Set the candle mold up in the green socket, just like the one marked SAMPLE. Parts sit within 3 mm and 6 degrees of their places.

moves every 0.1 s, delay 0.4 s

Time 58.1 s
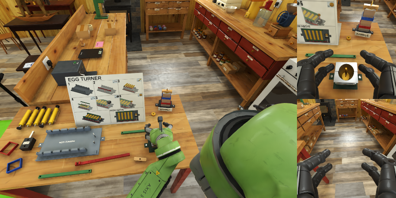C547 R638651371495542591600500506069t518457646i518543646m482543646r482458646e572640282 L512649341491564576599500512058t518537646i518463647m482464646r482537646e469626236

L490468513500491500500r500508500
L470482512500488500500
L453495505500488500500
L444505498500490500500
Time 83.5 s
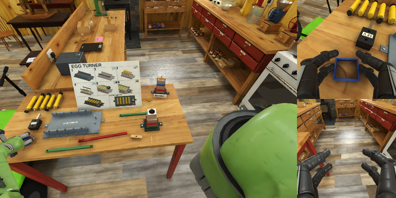C547 R638651371495542591600500506069t518457646i518543646m482543646r482458646e573640282 L329676341463565567588500548028t518523645i518480644m482467646r482535646e410621251

L500500499m500504500r500494500
L501493499m500505499
L503484500r500494499
L512471502501501501500m500506499r500493499
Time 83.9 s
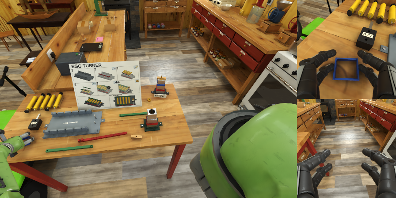C547 R638651371495542591600500506069t518457646i518543646m482543646r482458646e573640282 L329676341463565567588500548047t518532647i518469647m482465647r482535647e410621251

L524464503500502500500m500506499
L535460504500503500500m500507499r500493499
L540460505500504500500m500508499
L543461506500504500500m500508498r500492498e522502493
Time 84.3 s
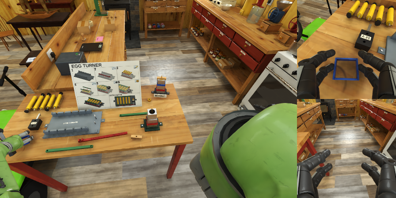C547 R639651371495542591600500506069t518457646i518543646m482543646r482458646e574640282 L330672341463565567588500548049t518532646i518468647m482465647r482535647e412621250

L543461507500504500500m500509498e520502495
L544462507500504499500r500491498e519499497
Re500499500 L544462507501505499500m500509498e517495496
L547465507501505499500m500510498r500490498
